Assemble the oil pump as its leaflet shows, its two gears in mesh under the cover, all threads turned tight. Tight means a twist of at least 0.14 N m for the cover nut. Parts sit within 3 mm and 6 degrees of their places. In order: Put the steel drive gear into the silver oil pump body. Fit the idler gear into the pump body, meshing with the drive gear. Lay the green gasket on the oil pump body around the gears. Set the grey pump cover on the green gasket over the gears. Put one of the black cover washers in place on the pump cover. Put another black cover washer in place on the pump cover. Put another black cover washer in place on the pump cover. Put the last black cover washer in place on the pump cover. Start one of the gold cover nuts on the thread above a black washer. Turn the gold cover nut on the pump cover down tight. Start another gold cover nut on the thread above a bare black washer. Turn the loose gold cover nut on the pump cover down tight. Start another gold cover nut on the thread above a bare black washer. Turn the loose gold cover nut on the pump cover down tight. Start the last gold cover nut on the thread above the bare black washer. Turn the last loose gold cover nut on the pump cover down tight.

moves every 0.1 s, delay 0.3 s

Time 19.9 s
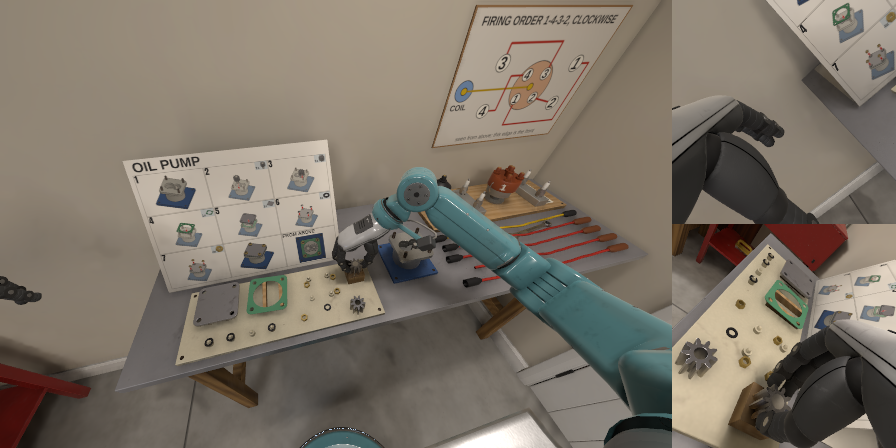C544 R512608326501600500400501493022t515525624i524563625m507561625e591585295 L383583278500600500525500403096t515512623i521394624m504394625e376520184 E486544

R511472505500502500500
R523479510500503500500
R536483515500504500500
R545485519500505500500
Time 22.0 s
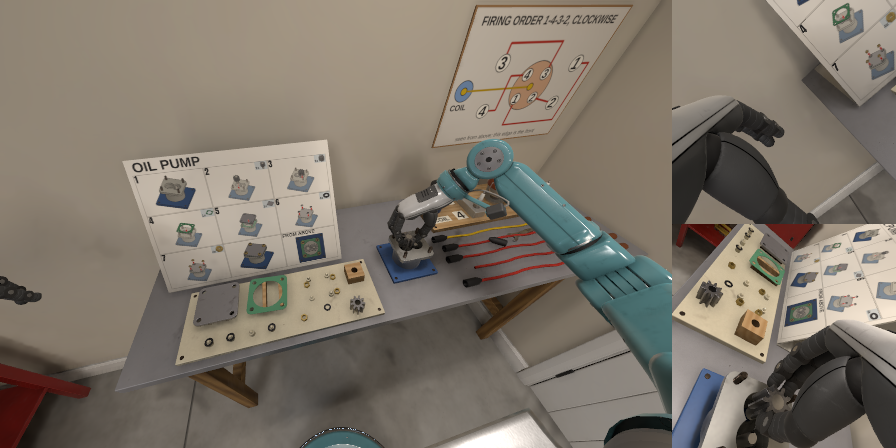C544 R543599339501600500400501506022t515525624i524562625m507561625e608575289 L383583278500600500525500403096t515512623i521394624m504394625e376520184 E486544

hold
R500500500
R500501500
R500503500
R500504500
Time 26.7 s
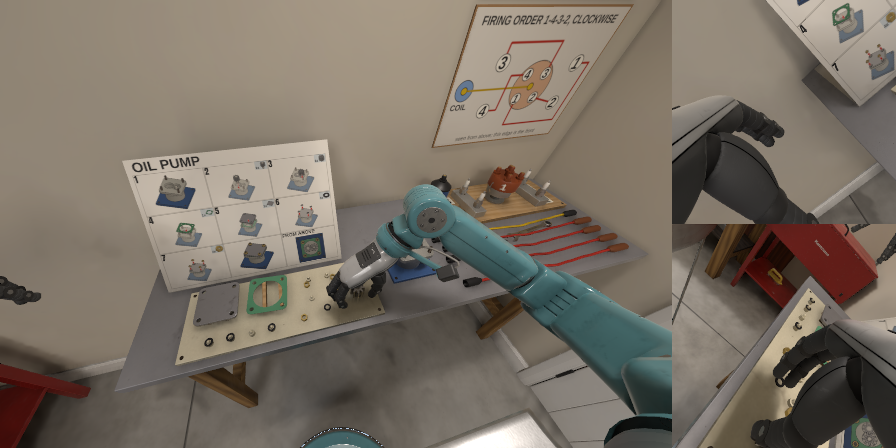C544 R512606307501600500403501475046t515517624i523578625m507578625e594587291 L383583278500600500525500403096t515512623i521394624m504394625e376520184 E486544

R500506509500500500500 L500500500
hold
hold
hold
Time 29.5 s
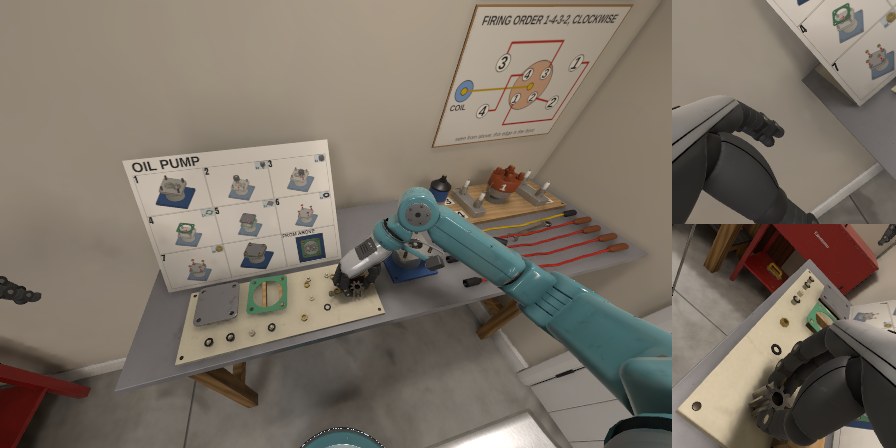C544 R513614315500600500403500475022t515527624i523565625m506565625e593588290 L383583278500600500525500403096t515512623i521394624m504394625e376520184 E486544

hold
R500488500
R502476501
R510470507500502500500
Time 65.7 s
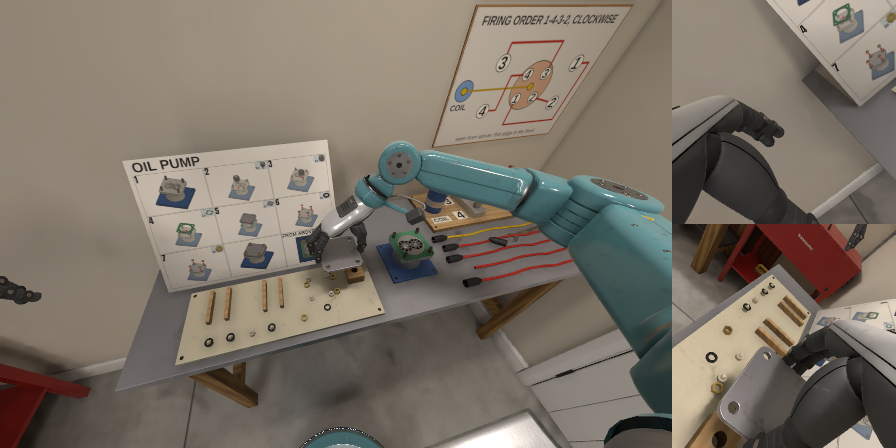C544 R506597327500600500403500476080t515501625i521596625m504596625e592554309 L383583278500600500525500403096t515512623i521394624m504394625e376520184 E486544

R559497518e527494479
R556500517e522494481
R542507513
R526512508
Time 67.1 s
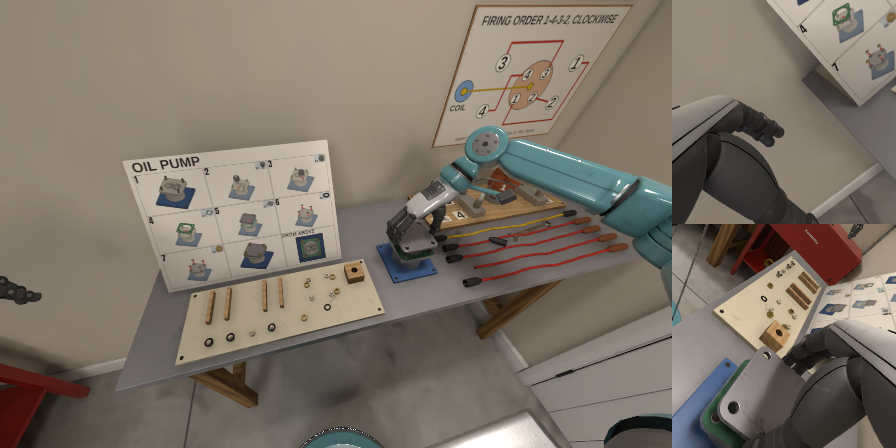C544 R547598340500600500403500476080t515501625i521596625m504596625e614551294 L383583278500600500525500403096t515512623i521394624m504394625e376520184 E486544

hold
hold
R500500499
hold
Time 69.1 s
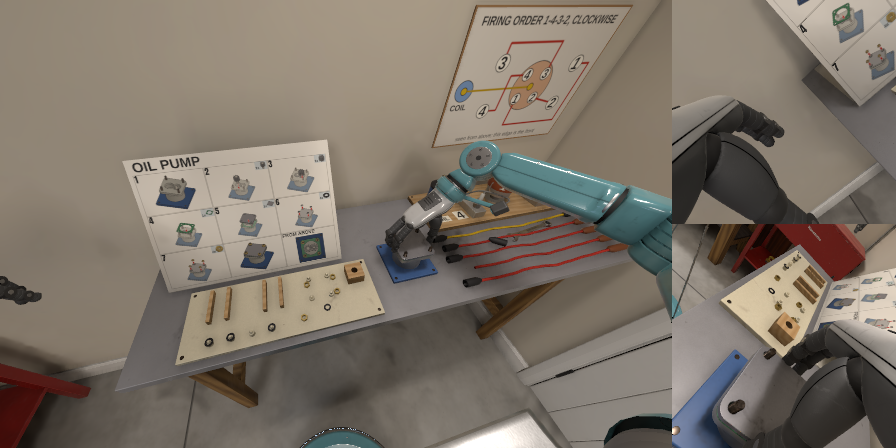C544 R548605340500600500403500476081t515500624i521596625m504596625e614553294 L383583278500600500525500403096t515512623i521394624m504394625e376520184 E486544

Rt500494500i500504500m500506500
Rt500492499i500504500
Rt500494499i500503500
Rt500498500
hold
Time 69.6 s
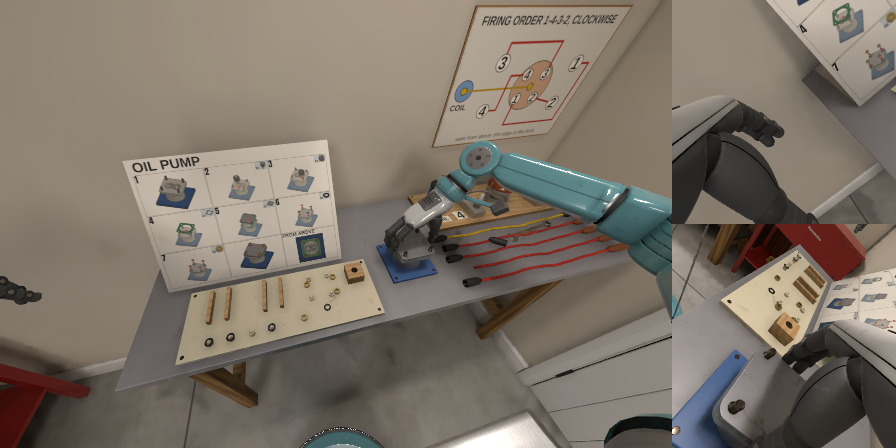C544 R548605340500600500403500476092t515494624i521601625m504602625e614553294 L383583278500600500525500403096t515512623i521394624m504394625e376520184 E486544

R500495500
R500486500
R500480500
R500480500
R500485501
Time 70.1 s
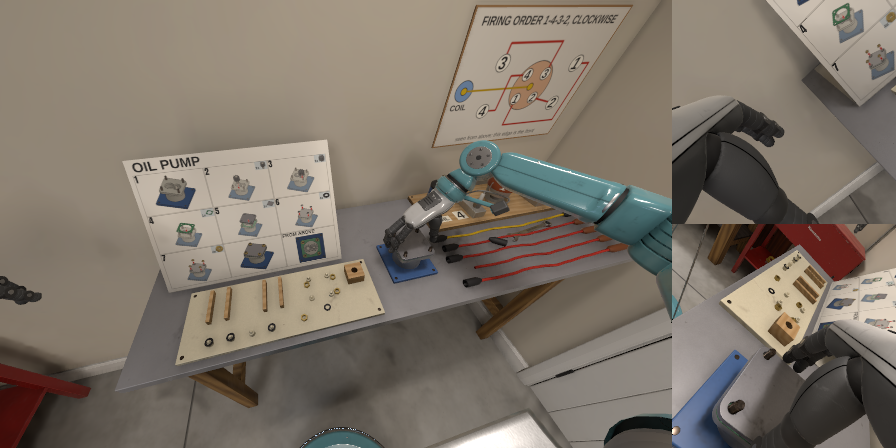C544 R548604340500600500403500476096t515490624i521603625m504604625e614553294 L383583278500600500525500403096t515512623i521394624m504394625e376520184 E486544

R500493500
hold
R500500500
hold
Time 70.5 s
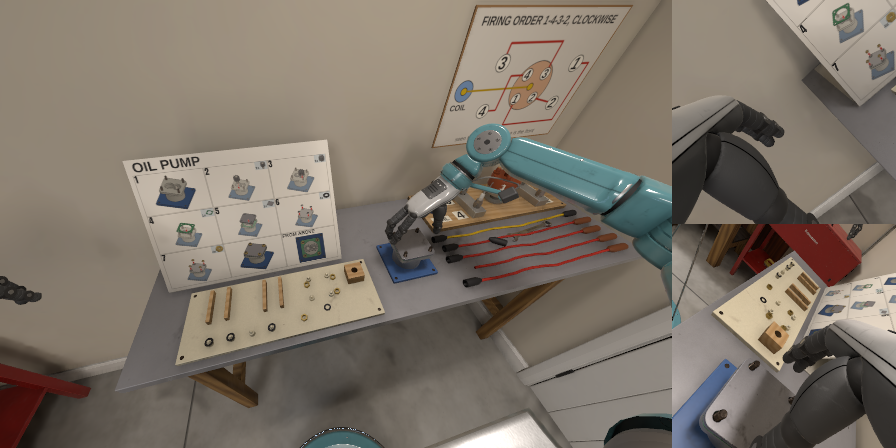C544 R548596340500600500403500476096t515491624i521603625m504604625e614551294 L383583278500600500525500403096t515512623i521394624m504394625e376520184 E486544

hold
Ri499500500m500493500
Rt500499500i497501500m500468494
Rt501498499i496502499m501447472
Rt501498499i496502499m502452455
Rm499475463
Rt500499500m501492477
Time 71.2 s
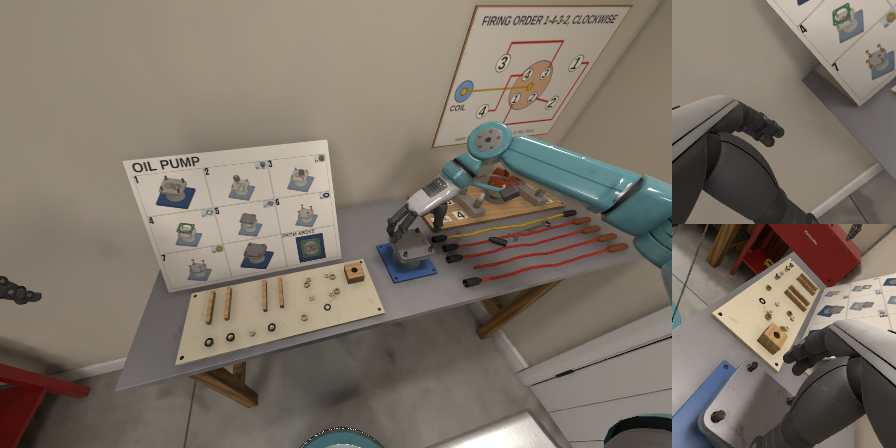C544 R548596340500600500403500476092t515490624i520604625m504592624e614551294 L383583278500600500525500403096t515512623i521394624m504394625e376520184 E486544

hold
Ri499500500m501499495
R499500499t500507502i499498501
R494501496500502500500t500512502i499492502
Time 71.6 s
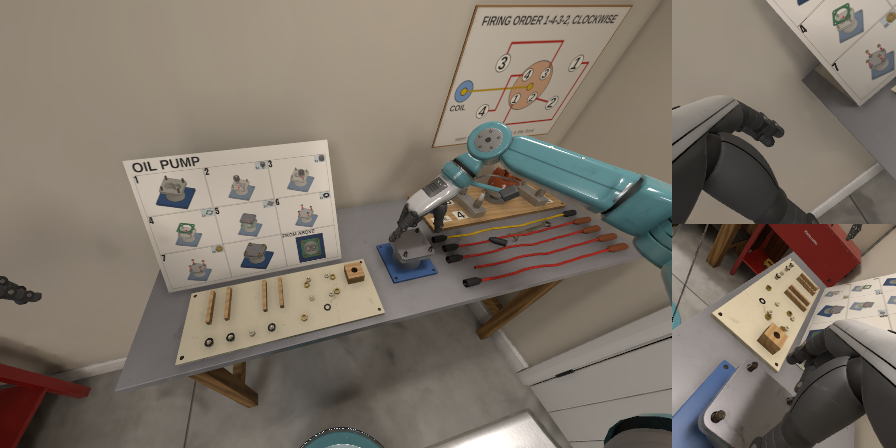C544 R548596340500600500403500476071t515488623i516606624m506544578e614551294 L383583278500600500525500403096t515512623i521394624m504394625e376520184 E486544

R488502493500503500500t500511501i500489501
R485502491500503501500t500510499i500487499
R484502489500503501500t500508495i500489494
R482503487500504500500t500510489i500488486e501497500
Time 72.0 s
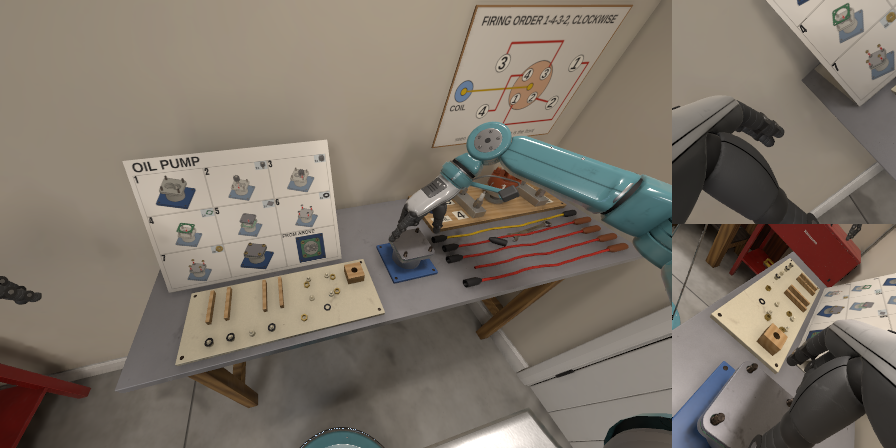C544 R547596339500600500403500477064t515494625i515602625m506543575e614551294 L383583278500600500525500403096t515512623i521394624m504394625e376520184 E486544

R478504486500505500500t500512483i501488484
R475503485500505500500t500510487i501490489
R475504484500505500500t500511492i501490495
R475505484500505500500t501510497
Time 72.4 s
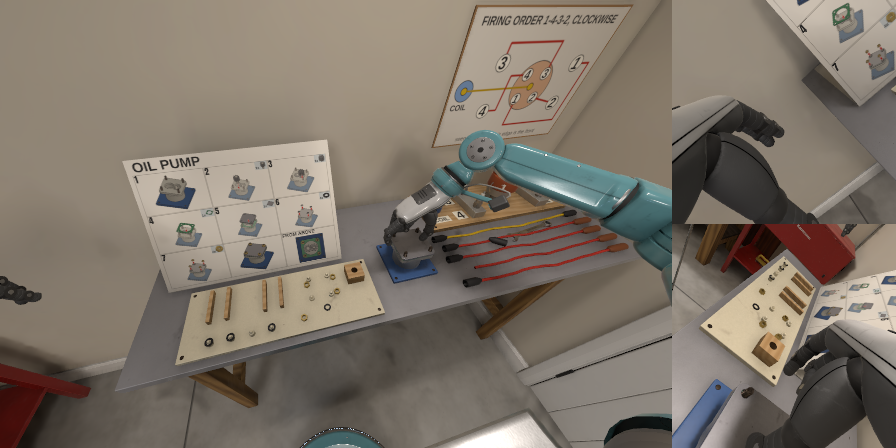C544 R539597334500600500402500482038t516509617i515581615m506543575e614551294 L383583278500600500525500403096t515512623i521394624m504394625e376520184 E486544

R475506484500506501500t502511499i501495500
R474506484500506501500i500495500
R474506484500505500500t499496500i500498500m500500499
R475507484500505500500t499500499i501493498m500500497
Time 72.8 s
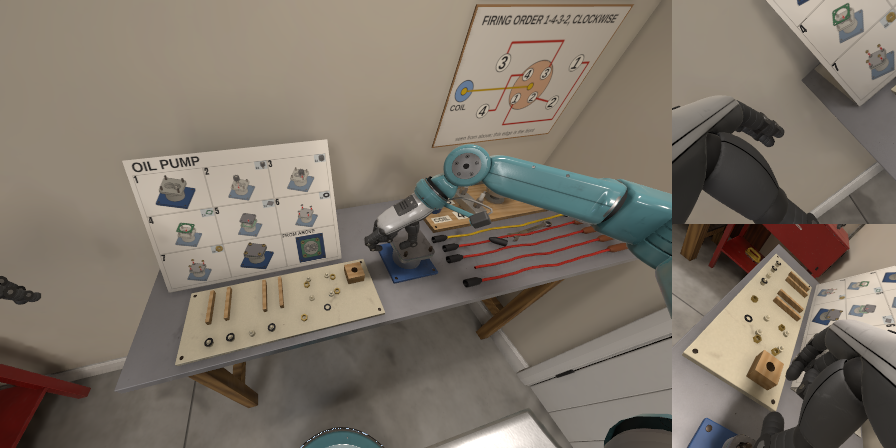C544 R530599328501600500401501489021t516521607i517571608m506543575e613552295 L383583278500600500525500403096t515512623i521394624m504394625e376520184 E486544

R475508484500505501500t500499500i500498500m500501500
R475508484500506501500t501503500m500500501
R476509484500506500500t500501499i500499500
R476509484500505500500t500506498i501494498m500500498
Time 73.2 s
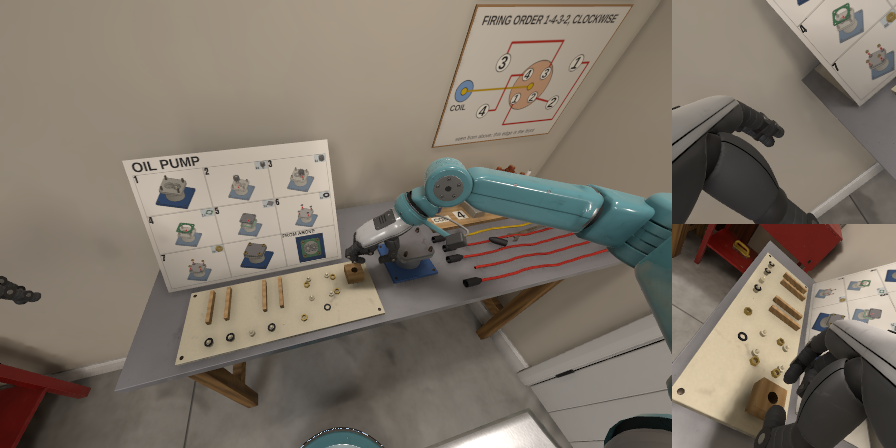C544 R519601321500600500400500497015t517524606i517566607m506543573e609554298 L383583278500600500525500403096t515512623i521394624m504394625e376520184 E486544

R476509485500505500500t500501500i500499500m500500501e484506510
R478509486500505500500i499503501m500500501
R479509487500505501500i499504501
R481509488500505501500
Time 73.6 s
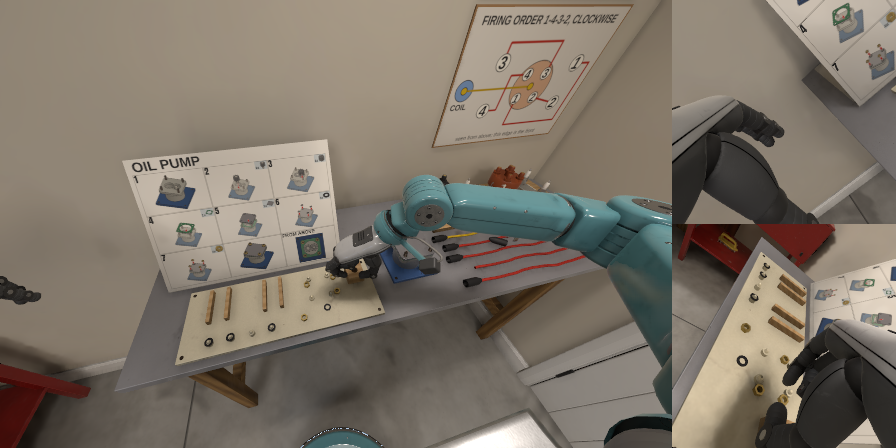C544 R509605315500600500400500505010t517528606i518563607m506543574e603558302 L383583278500600500525500403096t515512623i521394624m504394625e376520184 E486544

R484510489500504500500
R489511493500504500500
R495512496500503500500
R498513498500503500500
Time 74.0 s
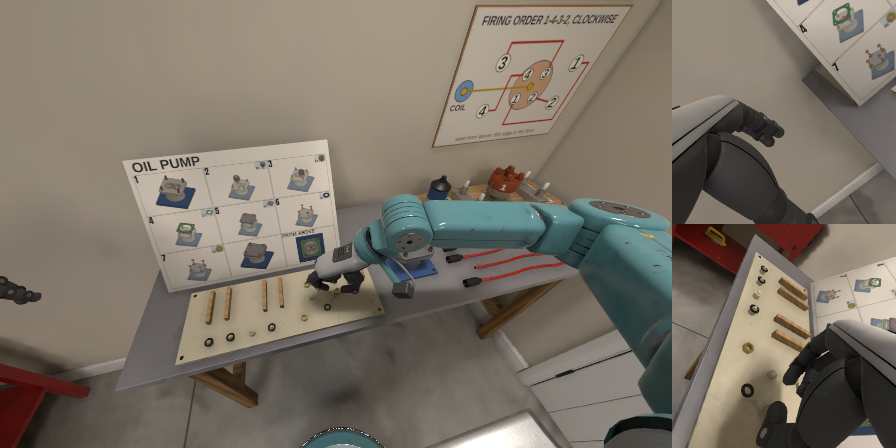C544 R500609309500600500401500512011t517528606i517565608m506543574e596561305 L383583278500600500525500403096t515512623i521394624m504394625e376520184 E486544

R498512499500503500500
R499508499
R500503500
hold
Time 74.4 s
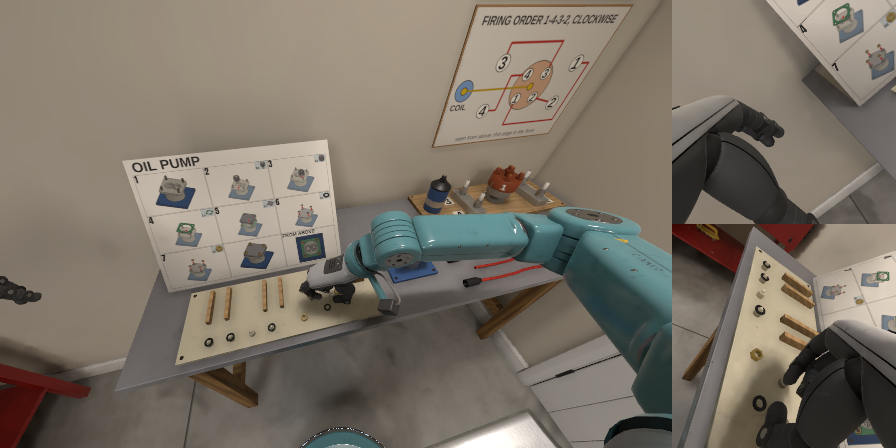C544 R497614307500600500401500517011t517528606i517566608m506543574e593565305 L383583278500600500525500403096t515512623i521394624m504394625e376520184 E486544

hold
R500506500
R500512501500499500500
R500515500
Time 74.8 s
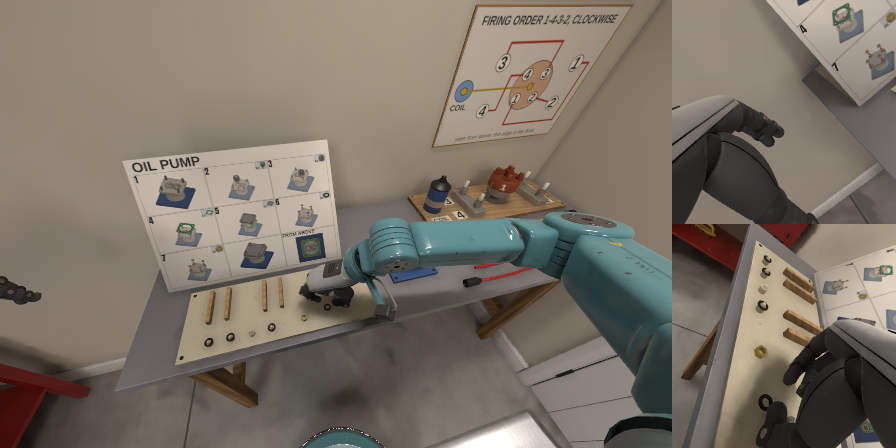C544 R496616307500600500402500519011t517528606i517566608m506543574e593567305 L383583278500600500525500403096t515512623i521394624m504394625e376520184 E486544

R500513500
R500507500
hold
hold
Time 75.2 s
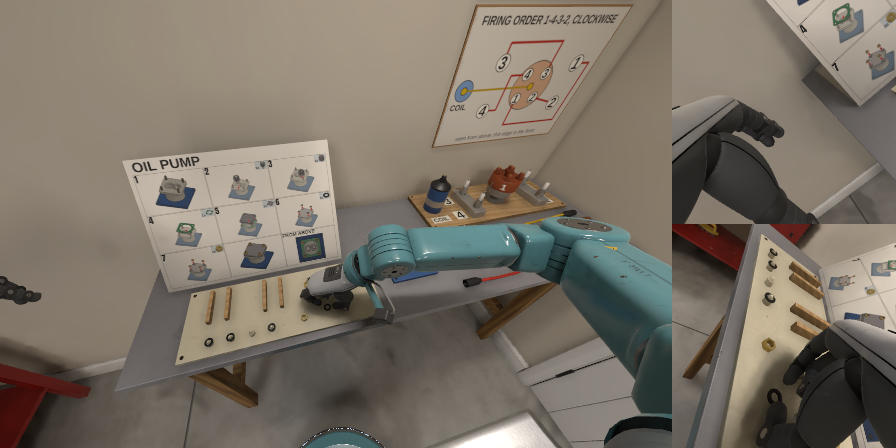C544 R496621307500600500402500518011t517528606i517566608m506543574e593568304 L383583278500600500525500403096t515512623i521394624m504394625e376520184 E486544

R500501500t500502500i500498500
Rt500505500i500496500
hold
Ri500496501
Ri500496501
Rt500502500i500496500
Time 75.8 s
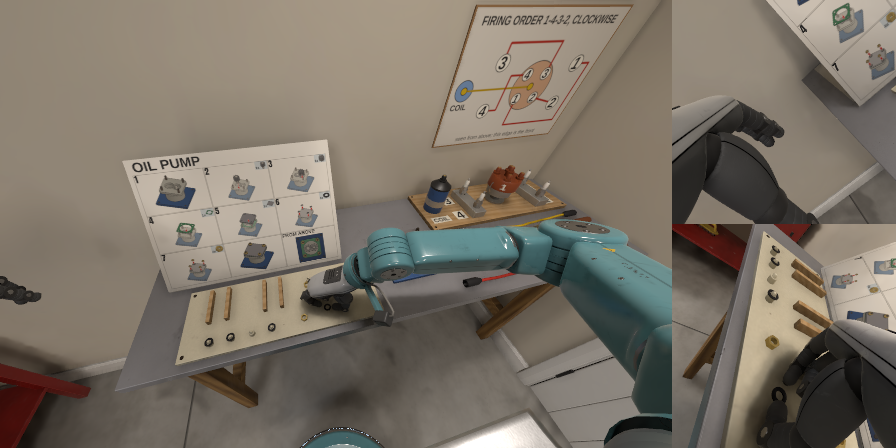C544 R496622307500600500402500518009t517530606i518564607m506543574e593569304 L383583278500600500525500403096t515512623i521394624m504394625e376520184 E486544

Ri501495500
Rt501500500i500499500
Rt501500499i501498499m500500499
Rt501503498i501497498m500500497
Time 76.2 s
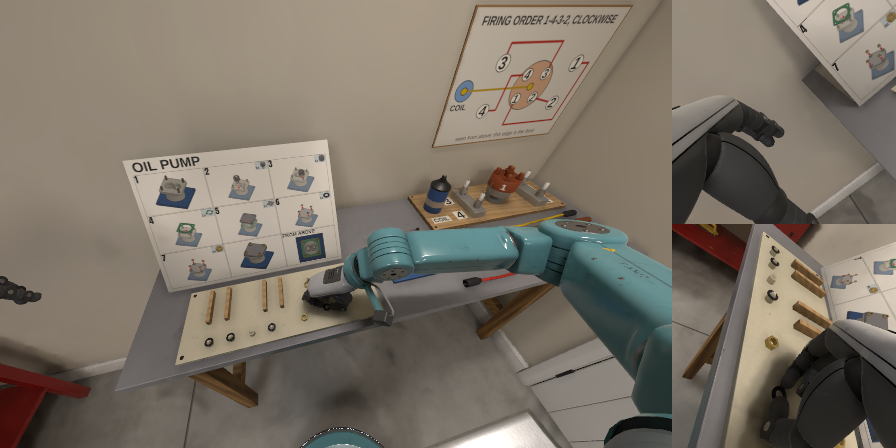C544 R496622307500600500402500518003t517533606i518560608m506543574e592569304 L383583278500600500525500403096t515512623i521394624m504394625e376520184 E486544

hold
Rt500504498i500496499m500500497
Rm500500497
Rm500500497
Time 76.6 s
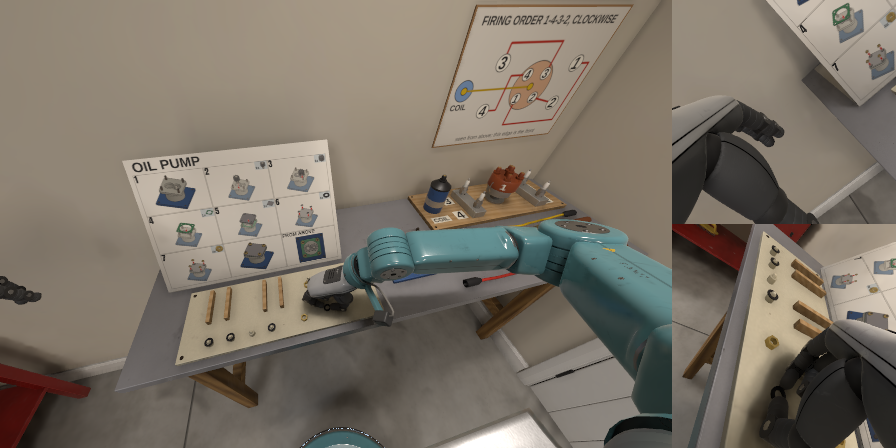C544 R496622307500600500402500518003t518533606i519559607m506544572e592569304 L383583278500600500525500403096t515512623i521394624m504394625e376520184 E486544

Rm500500497
hold
R500499500i501496498m500500497
R500496500
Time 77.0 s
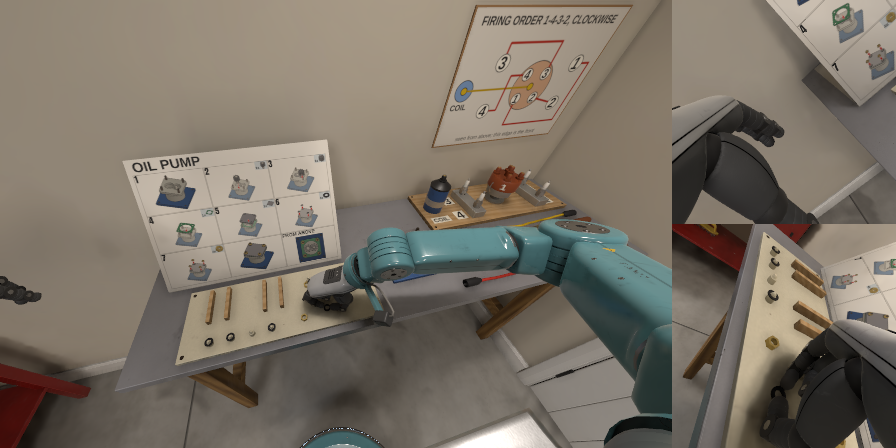C544 R496622307500600500402500518003t518533606i518559608m506544568e592569304 L383583278500600500525500403096t515512623i521394624m504394625e376520184 E486544

R500491501m500500497
R500487500t500503499i501497499m500501498
R500484500t500502499i500498499m500501500
R500482500m500500502
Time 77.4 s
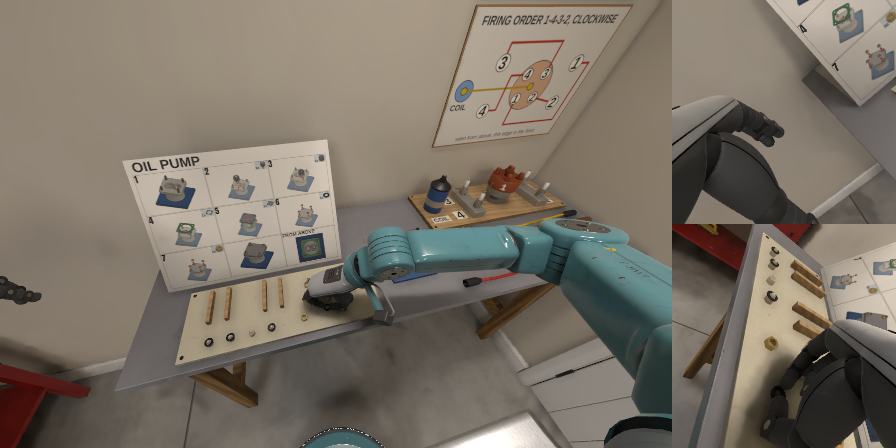C544 R496621307500600500402500518003t518533606i518559608m506544566e592569304 L383583278500600500525500403096t515512623i521394624m504394625e376520184 E486544

R506481505500501500500m500500503
R516483513500502500500
R528483522500503500500
R537481529500505500500e532476487
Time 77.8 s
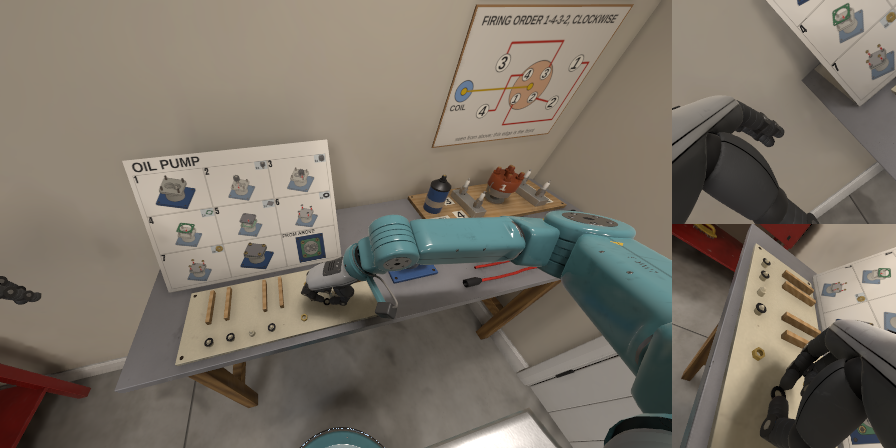C544 R497613308500600500402500519003t518533606i518559608m506544566e594565305 L383583278500600500525500403096t515512623i521394624m504394625e376520184 E486544

R542478533500506500500
R544478534500506500500
R545481534500505499500
R546485535500505499500
